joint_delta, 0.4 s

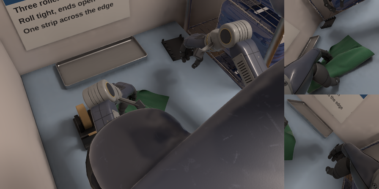R joints -3 13 5 104 9 -76 -13, 513 -176 940, 8 2 -100, 98 20 8, 24, tips 15 27 124, 24 66 125, 6 66 125, -10 40 66, -22 39 59. L joints 2 13 -8 91 26 -73 -40, 485 83 867, 2 -2 -100, -69 72 -3, 57, tips 15 -11 125, 23 -83 126, 6 -83 125, -10 -40 65, -21 -39 59. Torso joints 659. Base. Camera -54 265 1643, 57 -25 -78, -44 -90 -3

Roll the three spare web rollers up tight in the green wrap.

R500500500500500500500501t500500499i500500500m500500500r500500500l501500500 L473483489522452521583476t500488499i500508500m500509499r500500495l501500496 B500500500
